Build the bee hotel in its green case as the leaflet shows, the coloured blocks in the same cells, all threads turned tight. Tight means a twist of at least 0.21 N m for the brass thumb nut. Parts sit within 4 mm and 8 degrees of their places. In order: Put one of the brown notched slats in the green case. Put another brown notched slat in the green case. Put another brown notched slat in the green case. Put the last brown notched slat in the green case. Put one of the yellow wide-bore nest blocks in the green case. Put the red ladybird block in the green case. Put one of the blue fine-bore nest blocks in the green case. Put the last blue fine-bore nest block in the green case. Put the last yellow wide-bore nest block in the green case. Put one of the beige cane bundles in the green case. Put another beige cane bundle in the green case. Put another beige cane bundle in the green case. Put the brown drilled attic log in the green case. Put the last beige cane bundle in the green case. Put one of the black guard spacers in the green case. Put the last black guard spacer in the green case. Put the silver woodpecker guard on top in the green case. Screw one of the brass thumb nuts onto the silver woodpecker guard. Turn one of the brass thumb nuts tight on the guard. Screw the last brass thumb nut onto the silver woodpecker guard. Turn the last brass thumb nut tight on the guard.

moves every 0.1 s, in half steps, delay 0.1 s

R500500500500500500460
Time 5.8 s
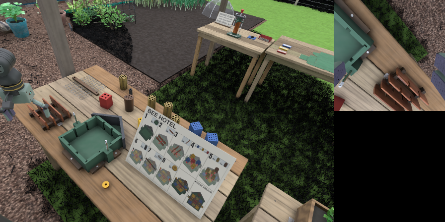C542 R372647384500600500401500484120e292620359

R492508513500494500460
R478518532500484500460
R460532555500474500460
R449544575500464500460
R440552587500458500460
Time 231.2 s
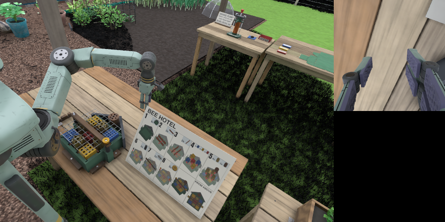C542 R485665442501600500469501405052e395611437

R478500507 B503485503
R476500508499502501500 B503485503
R479500508 B503486503
R480500507 B503486503
R482500505 B502487503
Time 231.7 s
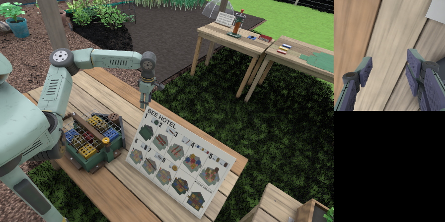C542 R485665442500600500469500405052e395612435

R480500506500502500500 B502488503
R482500505 B502489503
R485500505 B502489502
R486500506 B502490502
R486498506 B502490502
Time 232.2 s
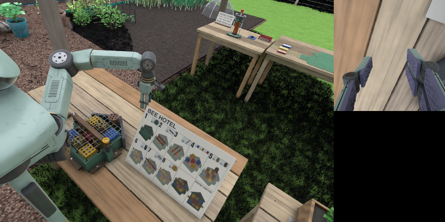C542 R485665442500600500469500405052e395612432

R487500505 B502491502
R489500503 B501492501
R489500503501502501500 B501493501
R489500503 B501493501
R492500503 B501494502
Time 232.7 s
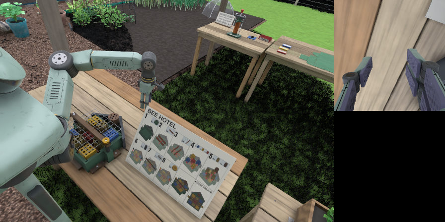C542 R485665442500600500468500405052e396612430

R494500503 B501495501
R493500502 B501496501
hold
B500498501
R499500501
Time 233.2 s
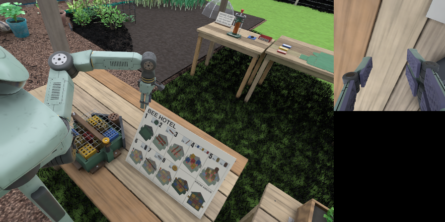C542 R485665442500600500469500405052e396612429

hold
hold
R524502481500486500500e521518512
R551506461500470500500e546520516
R581510439500456500500e575504511
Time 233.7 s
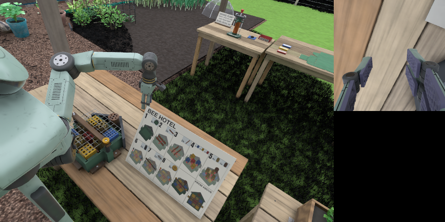C542 R488665439500600500475500403052e397613430

R599510426500446500500e595508511
R607510417500440500500e608506503
R613514414499436499500e616496492
R613514414501434499500e617506488
R611516413501434499500e618516483
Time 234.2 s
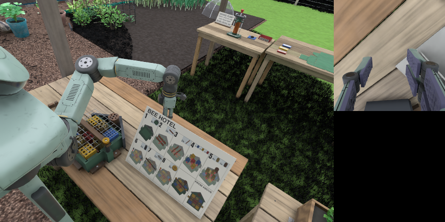C542 R517669418499600500530501405052e428615431

R611526413499436499500e618514472
R610534417499438499500e614508462
R596546426501444499500
R582558437501452499500
R553562459500468497500
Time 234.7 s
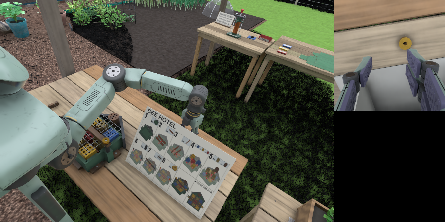C542 R540677399499600500571501429052e452617423

R528554480500484497500
R510534496500494497500
R501512501
hold
hold
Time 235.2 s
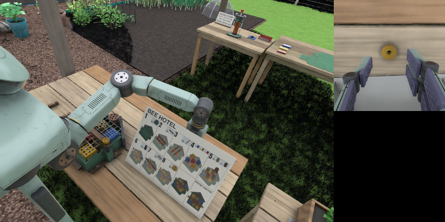C542 R546686395500600500578500438052e459622421

hold
hold
R500518500
R501536501
R500548500
R500550500
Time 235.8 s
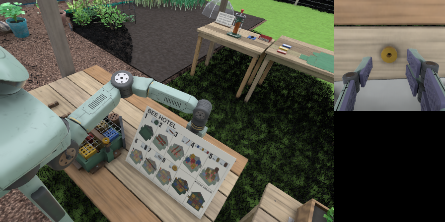C542 R546691395500600500578500438052e460623421

R500542500
R500530500
R500516500
hold
hold
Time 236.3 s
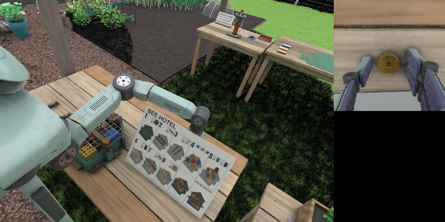C542 R546699395500600500578500437052e460628422

hold
R500498500500500500469
hold
hold
hold
hold
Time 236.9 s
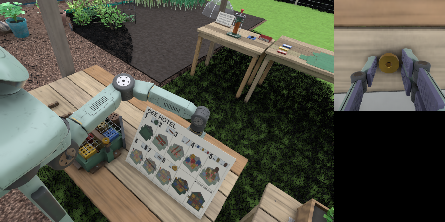C542 R546699395500600500578500437033e460628422

hold
hold
hold
R499484501500498500500
R496454504
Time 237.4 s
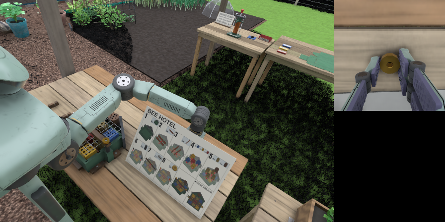C542 R546698395500600500578500438028e460627422

R483422517499490501500
R463402539499480501500
R439400561500468500500
R418414574500458500500e410474533
R405432578499450501500e399488536
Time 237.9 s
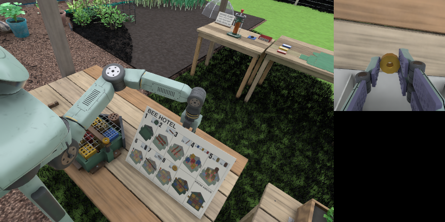C542 R537678404500600500588500452028e451617424

R396446580499446501500e392482529
R388454576500444503500e386478521
R388462567500444503500e390500519
R385472562500442503500e389502512
R381476558499440501500
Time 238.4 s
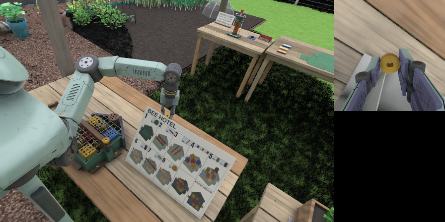C542 R509665423500600500600500499028e423614431

R382478545499442501500
R379480537500442503500
R376484528500440503500
R377486521499442501500e388504470
R377488513499440501500e389524471
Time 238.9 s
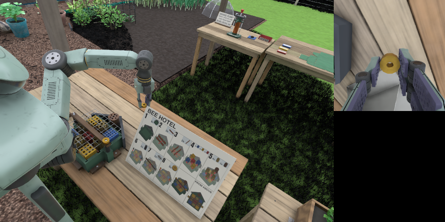C542 R478659434500600500587500549028e392610427

R374490504499440501500e387520459
R371490496499440501500
R372490486499442501500
R372492477499440501500
R369492469499440501500
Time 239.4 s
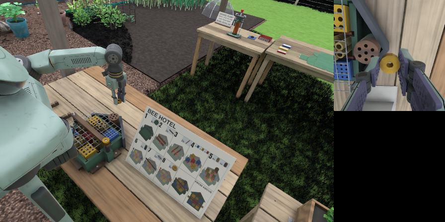C542 R446657433500600500551500586028e362612414

R369494460499440501500
R367496451499440501500e408496365
R373500445499444501500e418504357
R381504442499448501500e432518363
R400510446499454501500e451514370
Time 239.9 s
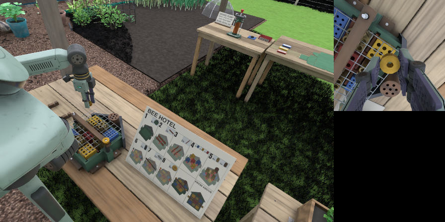C542 R410656420500600500497500600028e333613375

R427518458499466501500e471508395
R456518474499480501500e486506434
R480510489
hold
hold
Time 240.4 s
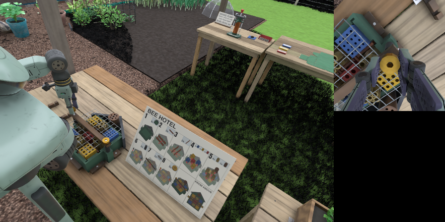C542 R399659413500600500480500598028e329615359

hold
R501502501
R501506501
R501510501
R501512501
R500512500
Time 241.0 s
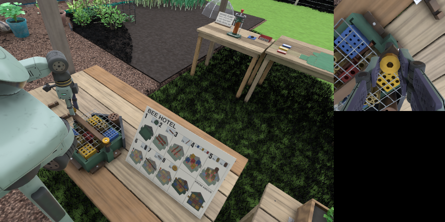C542 R399660414500600500480500598028e329615359

R500510500
R500510500
R501510499
R501510499
R500508500
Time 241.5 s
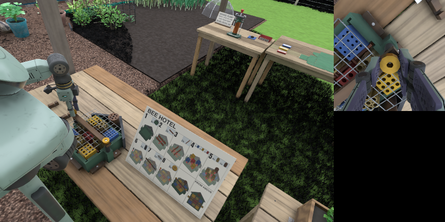C542 R399663414499600500480500598028e329616359

R501504499499500499504
R500500500500500500500
hold
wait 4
R501500499499548499500e497508503
R501500499500598497500e493530516
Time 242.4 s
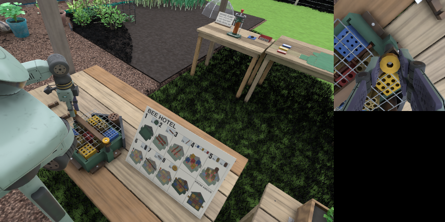C542 R399663414499600500480500598028e328617359

R500500500500620497500e492532517
R500500500499622499500e495516509
R500500500500624500500e497504500
R500500500501624499500e499510504
R500502500501622499500e497508500
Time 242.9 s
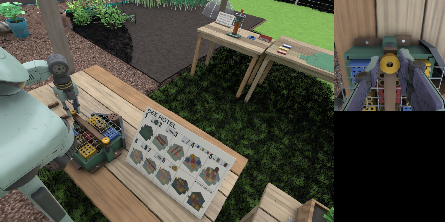C542 R399663414500600500577500563028e327622362

R500502500500622500500e500500500
R499500501500622500500e501494496
R500500503500624500500e500496497
R500500503501624499500e500504503
R500500503501624499500e497508503
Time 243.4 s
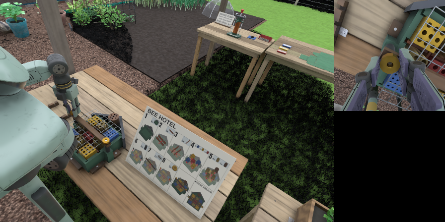C542 R399663414500600500596500471028e327621362

R501500501501624499500e500504503
R501500501500624500500e501496501
R503500503500624500500e500500506
R503500503501622499500e500502503
R503500503501624499500e500502503
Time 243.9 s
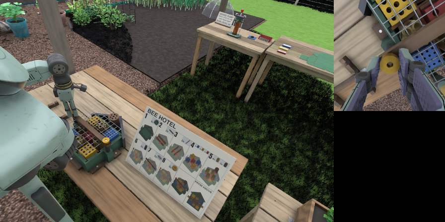C542 R399663414500600499519499402028e327622363

R503500503501622499500e500502503
R503500503501622499500e500502503
R503500500501624499500e500498497
R503500500501622499500e501496499
R503500500501622499500e501498499
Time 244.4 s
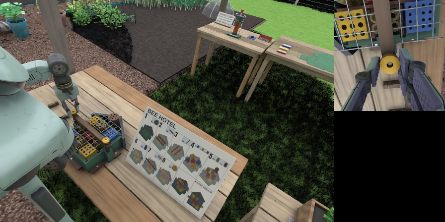C542 R399663414500600499415500447028e327622363

R503500500501624499500e500504503
R503500500501624499500e499506501
R503500500501622499500e496526516
R503500500501616499500
R503500500500574497500e495542526
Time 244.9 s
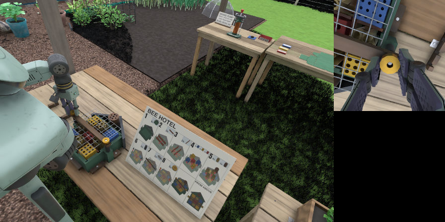C542 R399663414500600500409500541028e327623364

hold
hold
hold
R500500500500500500500
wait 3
R500500500500500500510
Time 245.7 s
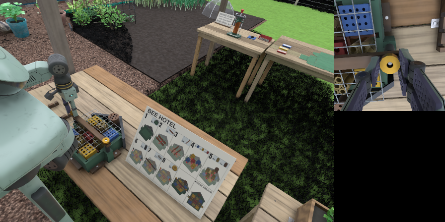C542 R399663414500600500427500569028e326629367

R500500500500500500509
hold
hold
R500500500500482500500
R503500500500440500500e504462476
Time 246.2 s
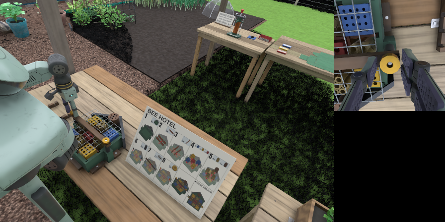C542 R399663414500600500427500569037e326629367

R503500500500404500500
R501498501500390500500
R499500501500384500500e511456469
R499500501500384500500e503488489
R499500501500386500500e499506501
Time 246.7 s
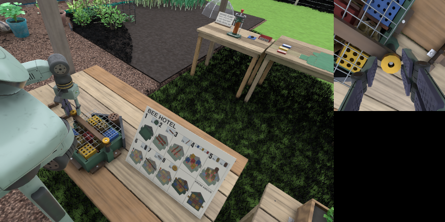C542 R399663414500600500400500498037e328617360

R500500503500388500500e497504503
R499500501500388500500e499502499
R499500499500386500500e500500497
R499500499500386500500e500502497
R499500501500386500500e497506503
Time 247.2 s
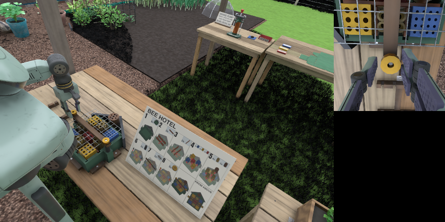C542 R399663414500600500458500409037e328617360

R499500501500386500500e497506503
R499500499500386500500e499506501
R500500497499386501500e500500500
R499500499499384501500e499500499
R499500499500386500500e499506501
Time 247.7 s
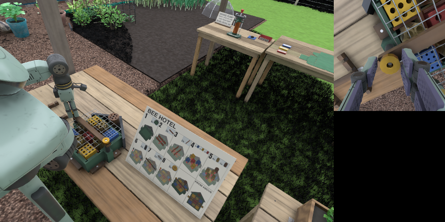C542 R399663414500600500555500417037e328618360

R499500499500386500500e497508500
R501500499500386500500e499504501
R501500499500386500500e501498499
R501500499500386500500e500498497
R500500500500384500500e500496497
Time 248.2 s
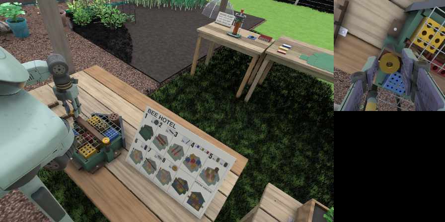C542 R399663414500600500600500493037e328619360

R500500500500386500500e499506504
R501500499499386499500e499508504
R501500499499386499500e501502501
R503498500499384501500e500496503
R501500501499386501500e503494503
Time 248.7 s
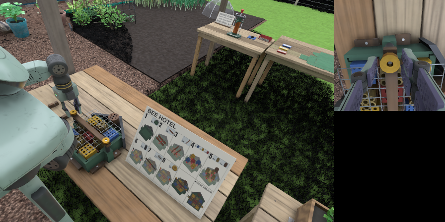C542 R399663413501600500558500581037e328619360

R501500501500386500500e501498501
R500500500500402500500e501494496
R501500499500444500500
hold
R500500500
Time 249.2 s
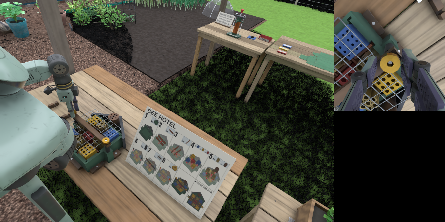C542 R399663413500600500477500597037e328618360

hold
R500500500500500500485
R500500500
hold
hold
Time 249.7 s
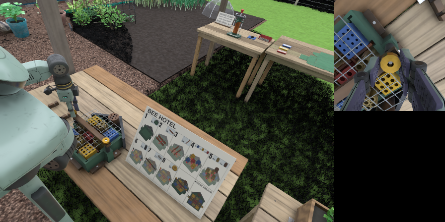C542 R399663414500600500476500597028e328617360

hold
hold
R499500499500518500493
R499500499500558500504e497512506
R497500500500596500500
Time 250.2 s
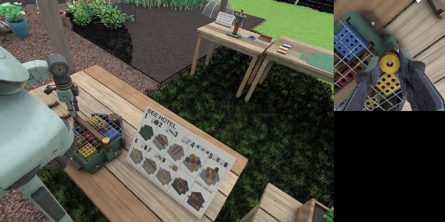C542 R399663414501600500485500599027e328618360

R496500499500614500500e496522513
R497500500500614500500e500500500
R496500502501612501500e503488491
R496500502501614501500e500502500
R496500502501614501500e499506501
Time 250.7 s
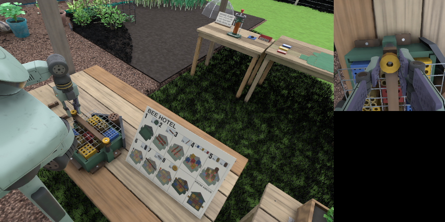C542 R399663413500600500581500559027e327621362

R497500503500614500500e500500500
R497500503500614500500e500496497
R496500504500614500500e499502501
R497500503503612500500e499506501
R499500504501616499500e499500499
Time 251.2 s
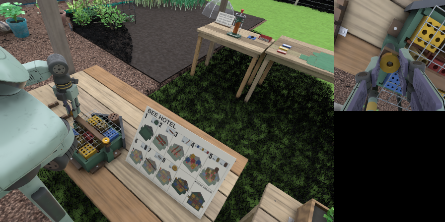C542 R399664414500600499596500472027e327622362

R499500504501616499500e501498499
R499500504500616500500e500502503
R499500504500614500500e499504504
R500500503501614499500e501500501
R502500504501614499500e501496499
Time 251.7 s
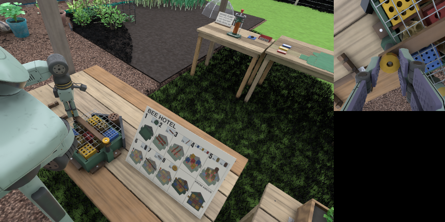C542 R398664414500600499515499401027e327622363

R502500504501614499500e500502503
R502500504503614500500e500502503
R501500501501614499500e501498501
R501500501500612500500e500496500
R501500501501612499500e500502500
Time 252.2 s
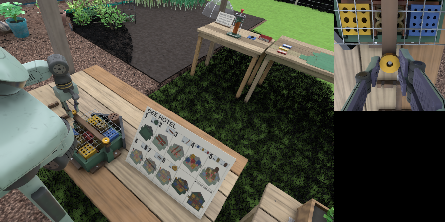C542 R399664414500600499431500427027e327622363

R501500501501616499500e500504503
R503500500501616499500e500500500
R501500499500614500500e501498501
R501500499500614500500e499510507
R501500499500614500500e493538524
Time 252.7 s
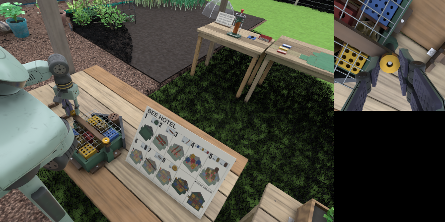C542 R399664414500600499405500531027e327623364

R499500499501596499500
R499500499500554500500
R500500500500518500500
hold
hold
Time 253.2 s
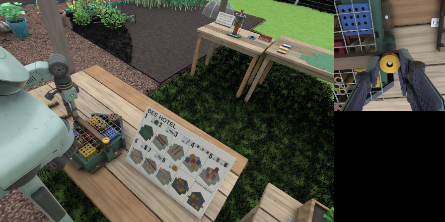C542 R399664414500600500428500569027e326630368

R500500500500500500510
hold
hold
hold
R500500500500482500500
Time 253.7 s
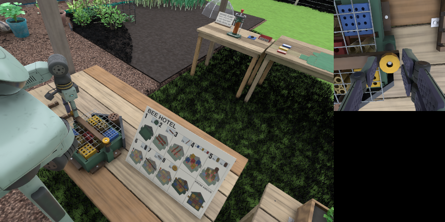C542 R399664414500600500428500569038e326630368

R500500500500442500500e504460473
R500498500500406500500
R497498500500388500500e513428452
R499500501500386500500e511450466
R499500501500388500500e505478486
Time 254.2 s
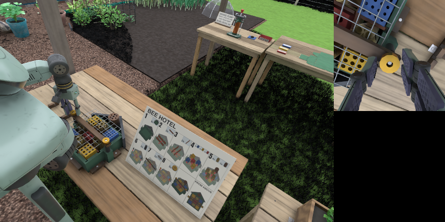C542 R399664414500600500400500499038e328617360

R499500501500386500500e499504501
R499500501500386500500e496510504
R500500500500384500500e499506501
R500500500500388500500e499502499
R497500500500388500500e500500497
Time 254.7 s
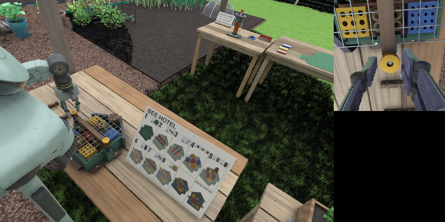C542 R399664414500600500440500420038e328618360

R497500500500386500500e500500497
R499500499500386500500e499506501
R500500500500384500500e497508503
R500500500500388500500e497508503
R499500499500388500500e500502500
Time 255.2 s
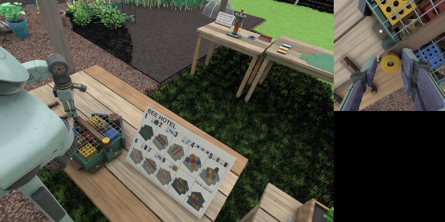C542 R398664414500600500536500407038e328619360

R499500499500384500500e500500497
R500500497500384500500e500500497
R501500499500384500500e499508504
R501500499500386500500e500506506
R500500500500386500500e500502503
